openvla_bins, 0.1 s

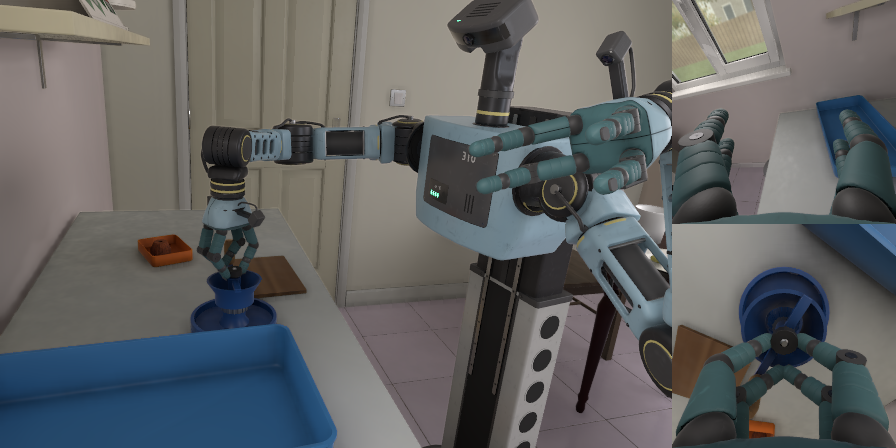R -198 78 906, -7 95 31, -66 19 -73, 19, tips 19 -17 130, 19 18 131, -19 5 126, -19 -5 126. L 172 -53 422, -89 29 -36, -39 -6 92, 112, tips 19 66 131, 19 -66 131, -19 -66 131, -19 66 131. Base. Camera 495, 7 -95 -31

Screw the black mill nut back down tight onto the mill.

131 128 129 125 167 141 9 128 127 129 128 129 129 128 128 128 128 126 129 128 128 128 128 128 128 255 128 128 128 128 128 128 128 128 128 128 128 128 128 128 128
